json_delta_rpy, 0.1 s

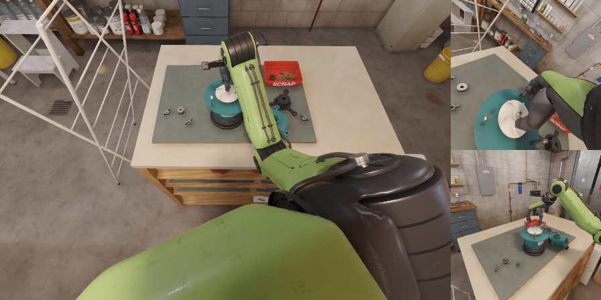R 583 -236 209, 4 -1 -100, 96 -28 4, 52, tips 14 11 124, 24 78 126, 6 78 125, -10 42 60. Base. Head -24 63. Camera 107 -26 694, 41 -18 -89, -40 -92 0

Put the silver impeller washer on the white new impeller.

{"arm": {"position": {"x": 9.6, "y": 15.9, "z": 6.3}, "rotation": {"roll": 0.2, "pitch": 0.4, "yaw": 3.5}, "grip": 0.56, "ring": {"ring_x": -0.7, "ring_y": -0.2, "ring_z": 1.0}}}
